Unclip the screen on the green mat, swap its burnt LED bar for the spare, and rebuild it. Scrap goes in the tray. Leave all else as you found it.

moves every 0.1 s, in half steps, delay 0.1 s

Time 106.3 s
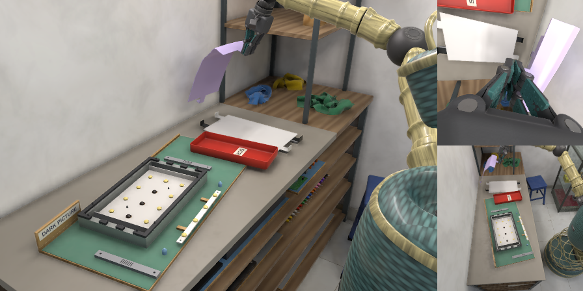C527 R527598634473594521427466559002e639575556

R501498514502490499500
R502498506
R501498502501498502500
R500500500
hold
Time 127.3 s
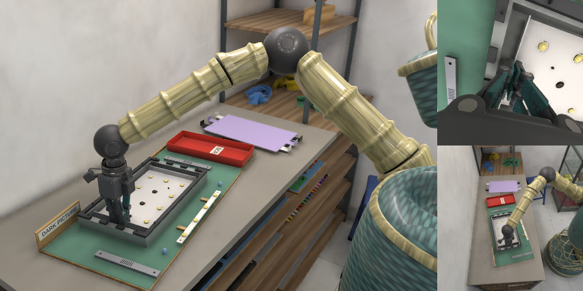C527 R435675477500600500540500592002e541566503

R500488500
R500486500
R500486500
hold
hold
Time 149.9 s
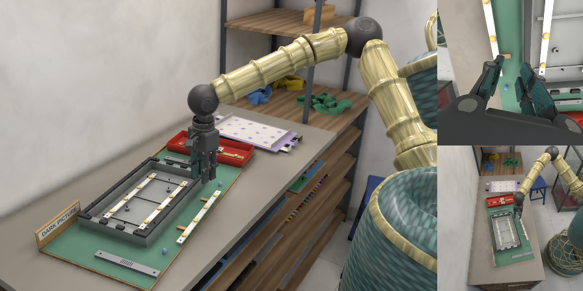C527 R490661513500600501427500568033e600567546

R496498425498466501500
R497498430500468500500
R497508442499474498500
R497520460499482498500e476510501
R499524478498490501500
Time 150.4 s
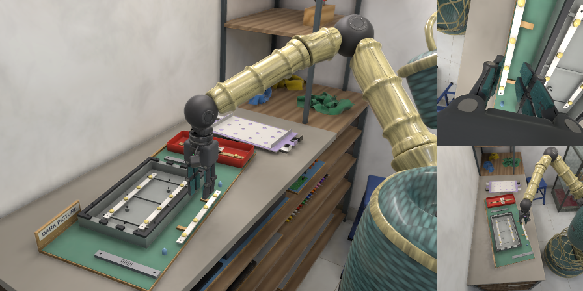C527 R489662494500600501410500543033e592565543

R501524492
R500514497
hold
hold
hold
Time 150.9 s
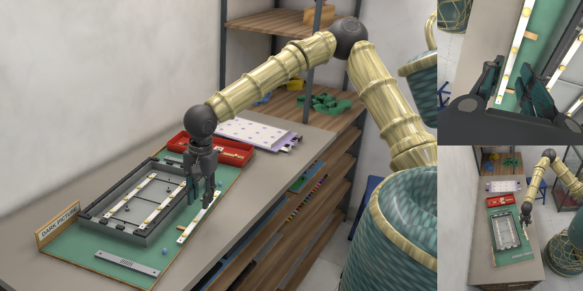C527 R489667491500600500408500539033e589567543

R500510500500500500494
R500522500
R500534500
R500540503
R500538503e488518507
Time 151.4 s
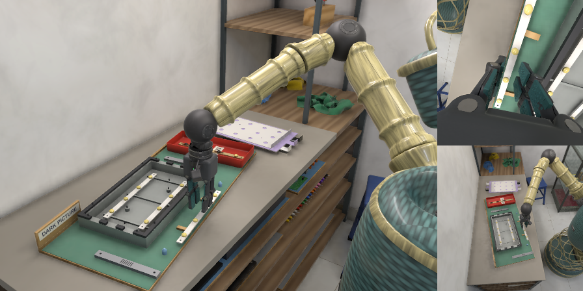C527 R489671491500600500408500539027e588568544

R500532500e489516506
R502522499e492510503
R500510500
R500502500
hold
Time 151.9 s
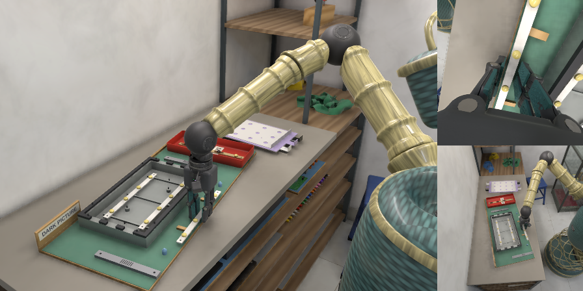C527 R489679491500600500408500539027e585572545

R499500498500500500482
hold
hold
hold
R502498499
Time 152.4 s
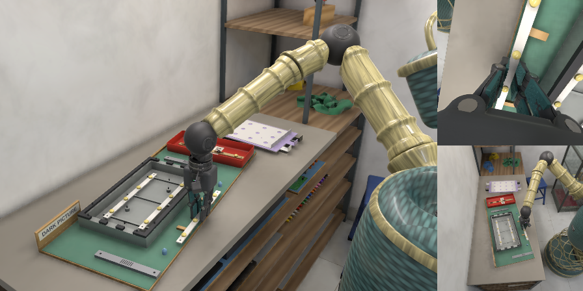C527 R489679491500600500408500539015e585572545

R502494499500500500494
R500488500
R500484500
R500482500
R500488500
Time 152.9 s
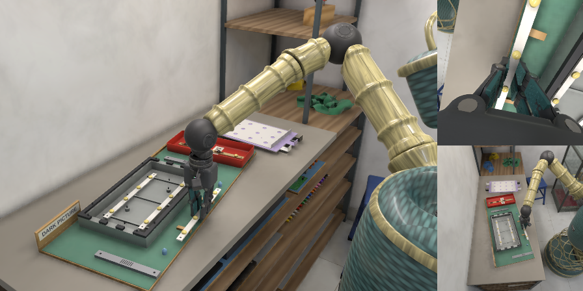C527 R489676491500600500408500539015e586571545

hold
hold
R499488498
R499472498
R494454502e510490497
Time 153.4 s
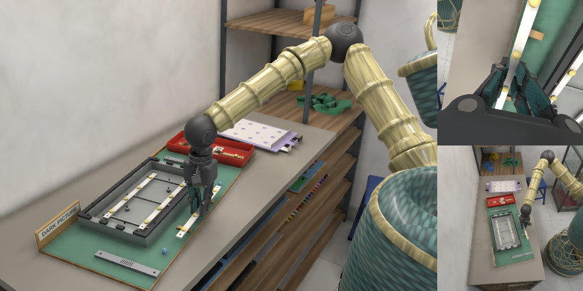C527 R489673491500600500408500539015e587570544

R485448506e508490497
R463462518e490498493
R440480527e467508490
R418494537e449518489
R405498544500502500500e438522487
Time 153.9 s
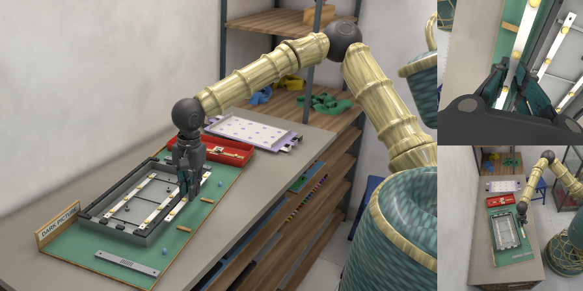C527 R479664496500600500408500539015e585569543

R402500546e434526485
R402498546e435528484
R413502541502502503500e442528483
R430512533e451526485
R456532521e462528493
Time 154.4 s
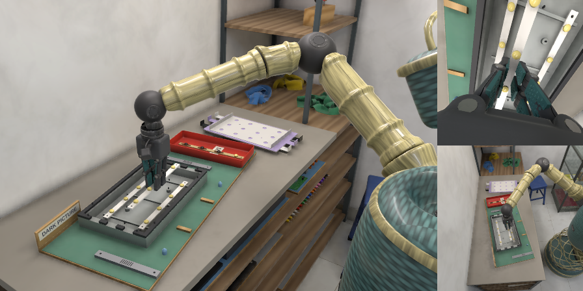C527 R454664508501600499408501540015e568576539

R477548510e476526501
R492548503e485520504
R498532501e492514503
R502516499
hold
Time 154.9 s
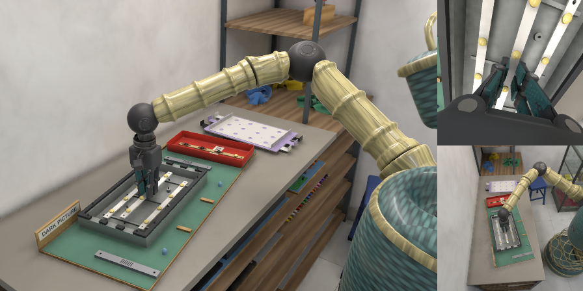C527 R449674510500600500408500540015e561582538

hold
hold
R500508500
R500516500
R498516501
R498512501
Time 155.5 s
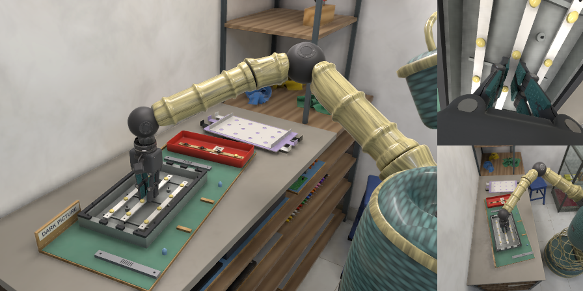C527 R449677510500600500408500540015e561583538

R500508500
R502506499
hold
R500502500
hold
hold
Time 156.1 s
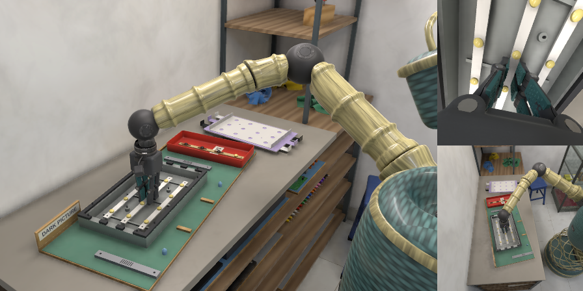C527 R449678510500600500408500540015e560584538

R500502500500500500513
hold
hold
hold
R500498500
R500488500
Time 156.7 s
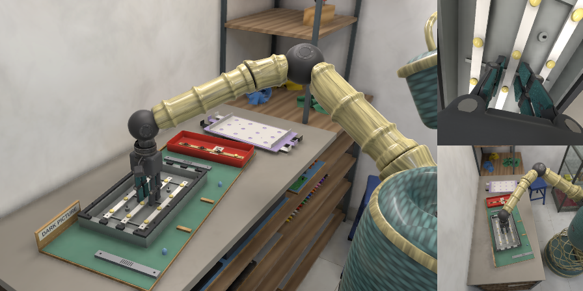C527 R449679510500600500408500540028e560584538

R500472500
R502446499e510482497
R503432500e515476496
R513440510e524476502
R527458522e534482512
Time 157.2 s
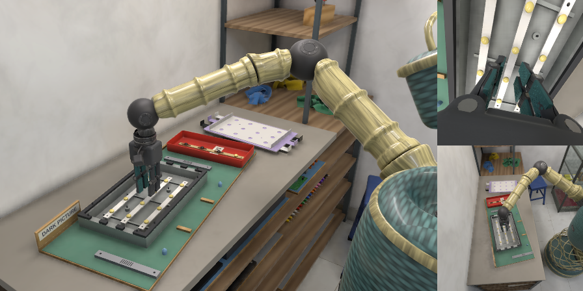C527 R449668510500600500408500540028e563580538

R548478544500502500500e553488527
R567492562500504500503e569494538
R576496571e579498541
R580498573499504498500e583502540
R580500573e585504539
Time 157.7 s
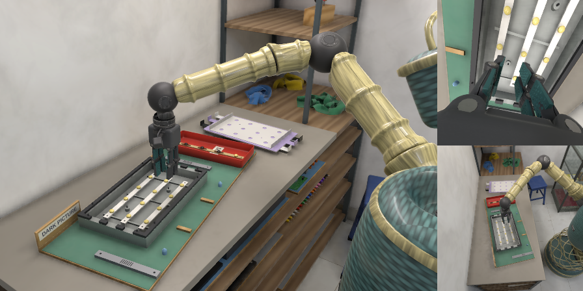C527 R464662524499600500409499542031e579577546

R581498574502504499500e585506536
R581500574502504499500e584508532
R580498573e584510529
R580498573499504498500e583512527
R580498573e584514525
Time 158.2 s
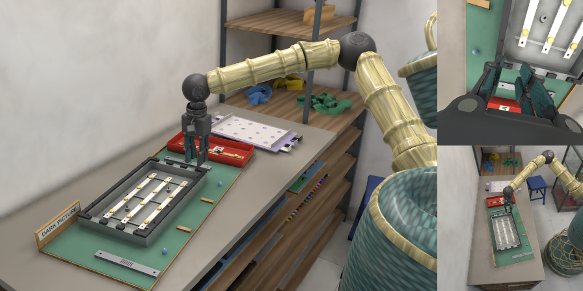C527 R486662544499600500411499545031e603579555

R580498573502504499500e583518520
R578500574502504499500e580520517
R580498573502504499500e579522515
R580498573502504499500e580522513
R580498573500504500500e578526511
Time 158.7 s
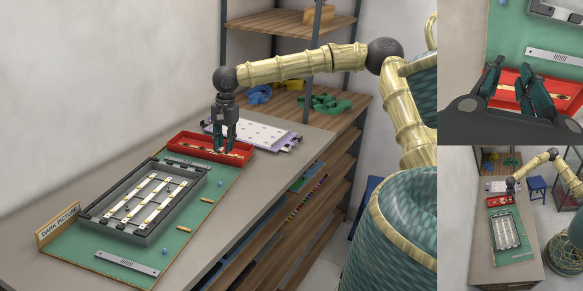C527 R508662565500600500412500548031e627584561

R580498573499504498500e574528509
R580498573500504497500e572528506
R579498571502504499500e570528503
R579498571e568530501
R580496573502504499500e563532500
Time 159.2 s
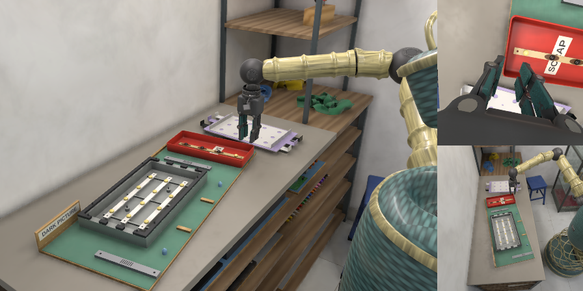C527 R530662585499600499414500552031e648592564

R578498574e559532498
R578498574502504499500e554534499
R579498571
R576498568502504499500
R561506557
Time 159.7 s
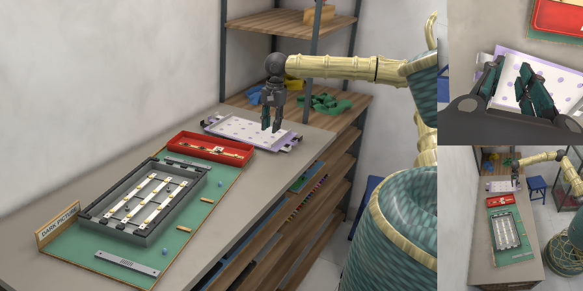C527 R552661605499600500416500554031e665602563

R544516542
R524522525
R509522508
R500514500
hold
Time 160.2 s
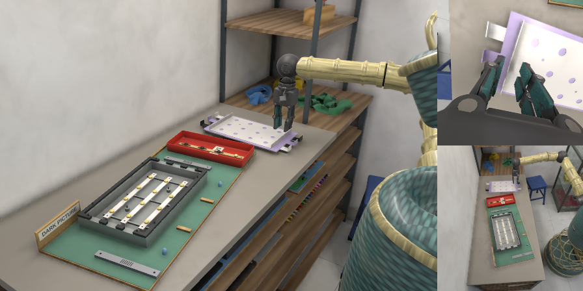C527 R563666616500600500417500555031e671607563

R499496496500502500500
hold
hold
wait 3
R498498497
hold
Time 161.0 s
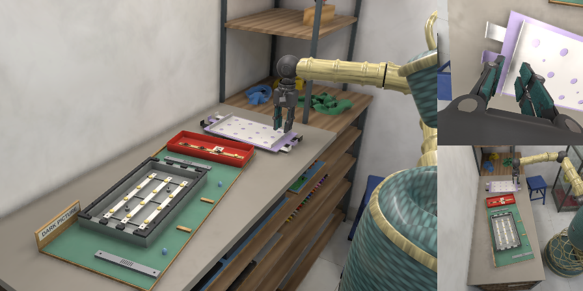C527 R563667615500600500417500556031e671607563

R499498498
hold
hold
R499506498500500500482
R499516498
R500530500e502516503
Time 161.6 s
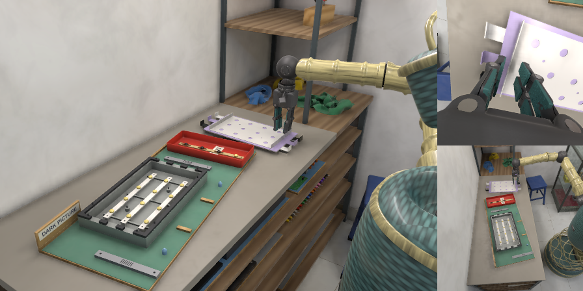C527 R562668615500600500417500556019e671607563

R500538500
R502536499
R500524497
R500514497
R499508498
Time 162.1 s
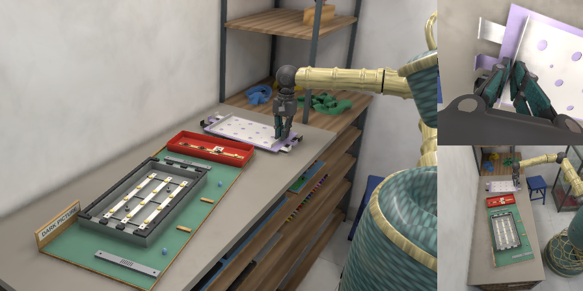C527 R563676615500600500417500556013e671610564

hold
hold
R499498498500500500487
R499498498
hold
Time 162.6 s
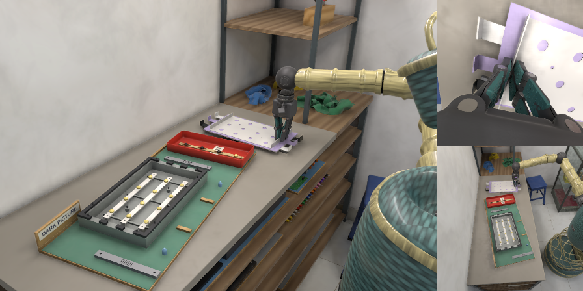C527 R562677615500600500417500556002e671610564

hold
hold
R499492498
R499488498
R499484498
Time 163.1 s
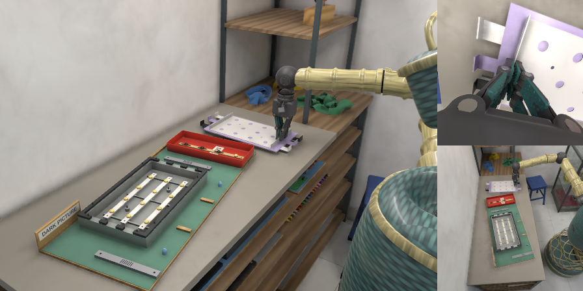C527 R562676615500600500417500556001e671610564

R499486498
R500490500
R500496500
hold
hold
R497488500
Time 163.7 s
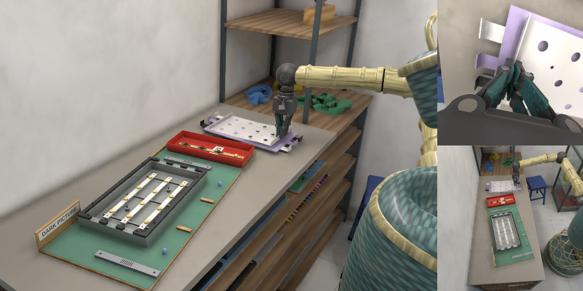C527 R562674616500600500417500556001e671609563

R496474501
R491454502
R488436504
R483422508e479472498
R480418513e470468500
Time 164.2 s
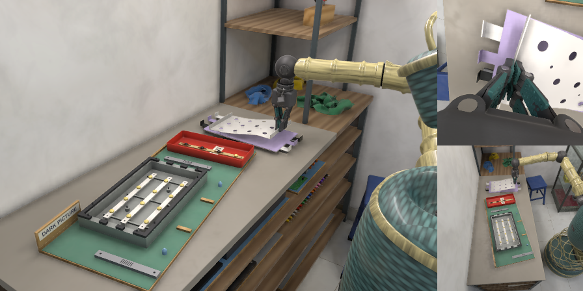C527 R561665616499600500417500556001e669605563

R472418519e459458499
R466420521e450454497
R458426524e442458499
R453430528
R451440532
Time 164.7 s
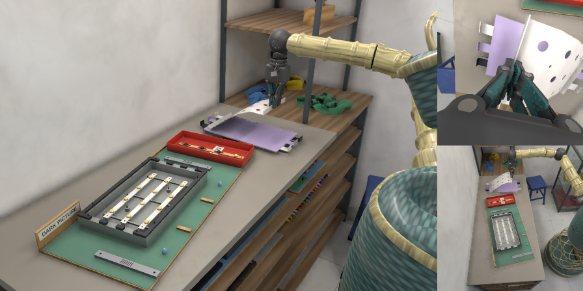C527 R553643622500600499417500556001e657595563

R451448532
R452458529
R455460529
R462454526
R469442516e450482493
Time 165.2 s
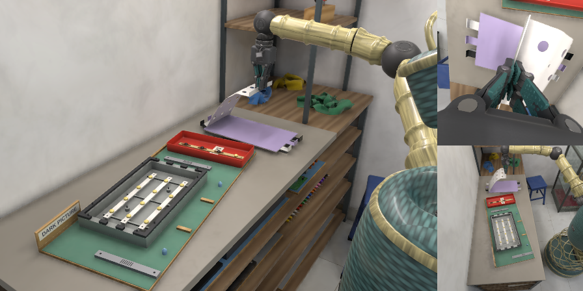C527 R540630631500600499417501556001e637586562

R479432498503502500500e466480491
R481428482502506499500
R471440459502512499500
R455460437500520500500
R445482421500524500500e492476486
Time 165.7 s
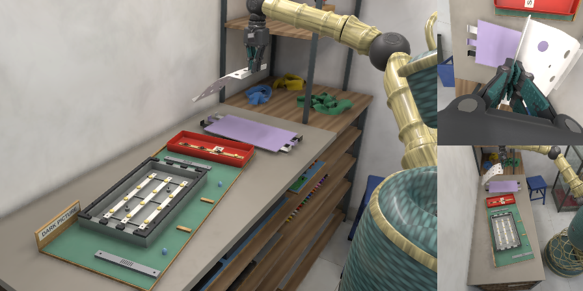C527 R532613629500600500420500560001e627579558

R441494415500526500500e490480487
R438498411498528501500e486480488
R437498410498530501500e481476484
R436498408498528501500e475474484
R437498410498528501500e472476483
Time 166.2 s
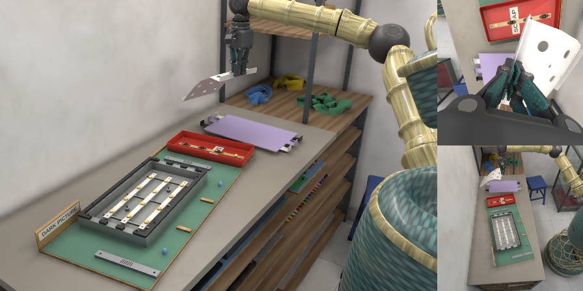C527 R516611606500600501438499579001e623572554

R437500413498528501500e468474481
R438500411498528501500e466474478
R437498410498528501500e462474476
R437498410500528500500e458474474
R438498411500528500500
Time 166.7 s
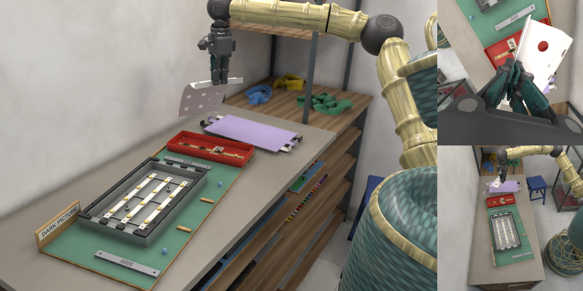C527 R499611581500600500462500592001e614564548

R438498411498528501500
R438498411498528501500e453474468
R438498411498528501500e450478467
R437500413500528500500e447478463
R437498413500528500500e444476459
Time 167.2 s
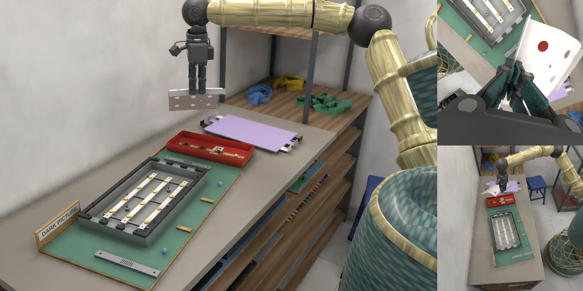C527 R482611557500600500488500599001e601557539

R438498411498528501500e445478457
R440498410498528501500e445480454
R439500413500528500500e444482452
R437500413500528500500e441482449
R438500411498528501500e440484447
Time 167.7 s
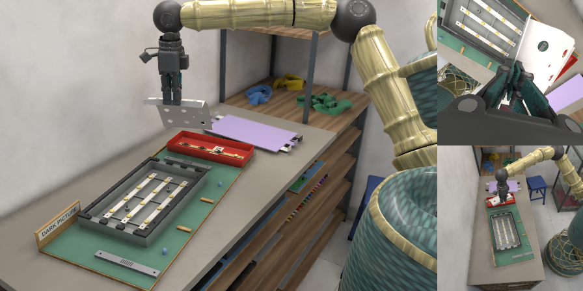C527 R465611533501600500516500599001e585551526

R441502415498528501500e444488449
R450518427501524502500e451496459
R461536445501518502500e461502472
R476558465498510501500
R486568478
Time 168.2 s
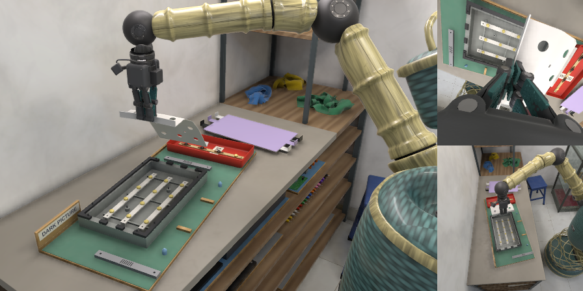C527 R450615512500600501539499592001e570548514

R488562474
R483548460
R480538450
R477536447e470510483
R475542446e467512483
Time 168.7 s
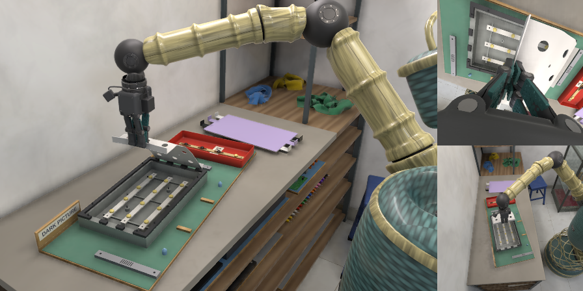C527 R446630502500600500540500592001e564551511

R475550444e464514479
R475558444e463516481
R477566447e461518482
R481572454e462522483
R483576460e464524485
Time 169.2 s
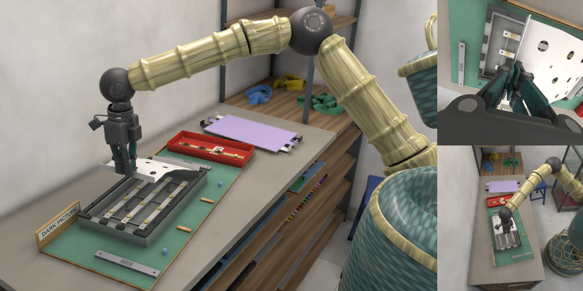C527 R439645487500600500540500592001e553555506

R485578466e464526489
R488578471e467528493
R492570479e472526496
R494558485e478522497
R496544491e482516496
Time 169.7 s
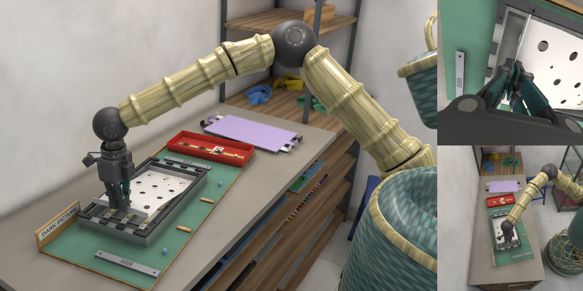C527 R435666479500600500540500592001e544562503

R498536494e486514498
R499522496e493510500
R500512497e496506501
hold
R499502498
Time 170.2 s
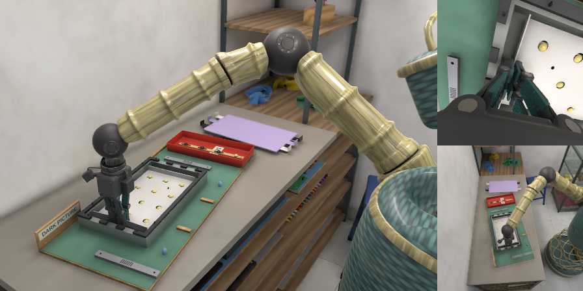C527 R435675477500600500540500592001e541566502

hold
R500500500500500500500
R502500499500500500510
R502500499500500500507
hold
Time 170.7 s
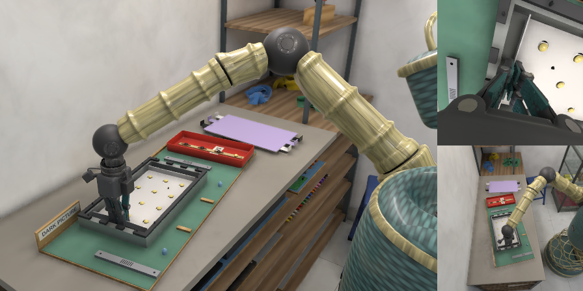C527 R435675477500600500540500592002e541566502

hold
R500496500
R500486500
R500472500
R503452500
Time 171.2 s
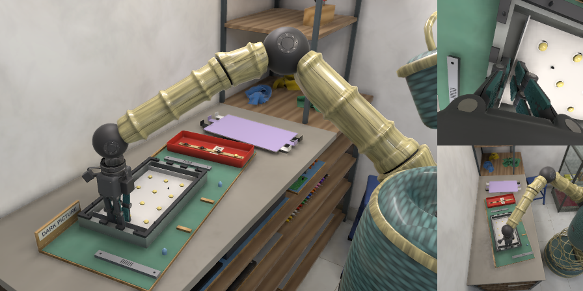C527 R435674477500600500540500592013e541565502

R506440505
R522450519e532478516
R539472535500500500515e541480531
R560490553e554478542
R574496565e567476549
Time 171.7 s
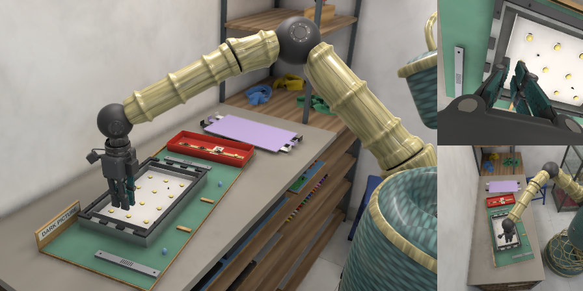C527 R439662481500600500540500592016e549559505

R580498570e573478553
R581502571e574482552
R583502573e576484548
R583500573e578488547
R581498571e579490545
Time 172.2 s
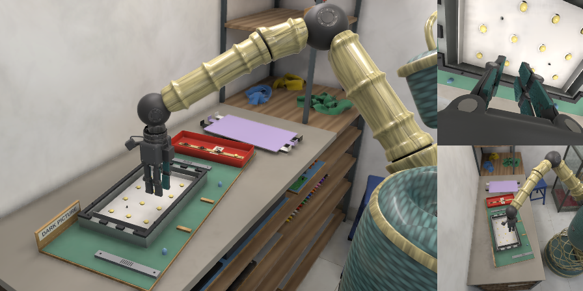C527 R461662500499600500540500592028e569553519

R583500570e578494544
R581500571e580496540
R581500571e582498539
R581500571e581502537
R579502568e578504534
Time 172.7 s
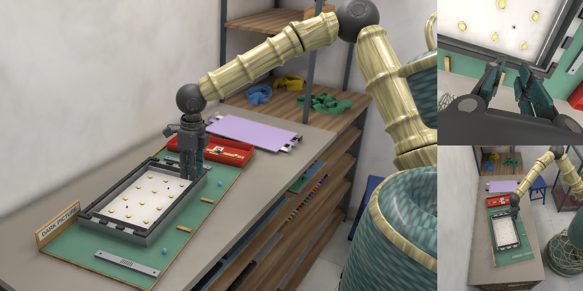C527 R484662520499600500540501592028e592552531

R563510557e560508527
R546518541e540510520
R524524522
R510524510
R503516500
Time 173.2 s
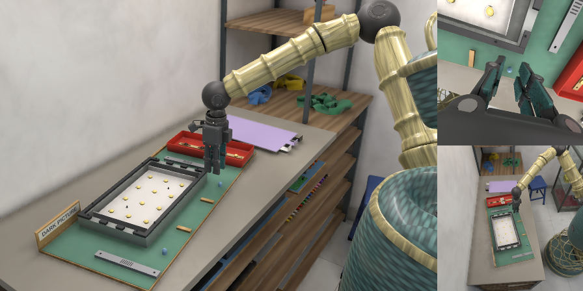C527 R499666534500600500540501592028e607554538

hold
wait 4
R500500500
hold
hold
hold
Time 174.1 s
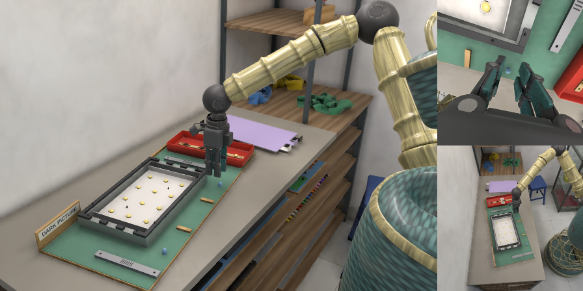C527 R499668534500600500540500592028e606554538

R500508500500500500497
R500518500
R502530499
R502538499
R502536499e487514510
R500528500e492512509
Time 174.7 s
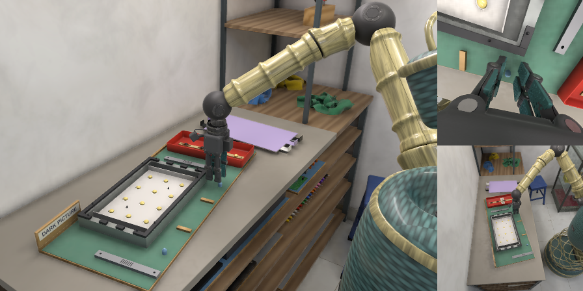C527 R500674534500600500540500592025e603556539

R500516500e494506505
R499508498e496502501
Re498502501
hold
hold
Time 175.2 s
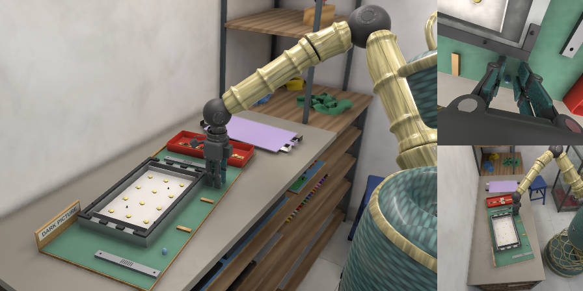C527 R499679534500600500540500592025e602558540

R502500499500500500475
hold
hold
hold
R499498498
